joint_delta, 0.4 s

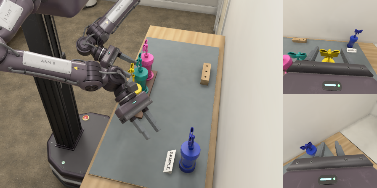R joints 4 83 -38 116 2 -57 101, 516 -451 1101, 72 -44 -53, -52 -85 0, 33. L joints 65 -10 -129 100 6 -109 123, 354 -118 1056, 93 -2 -36, -2 -100 0, 75. Torso joints 929. Base. Camera 614 -995 1823, -17 69 -71, 97 24 1

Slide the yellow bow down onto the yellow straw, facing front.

R500501500500500501501500 L456583625561498529382460 B500500500
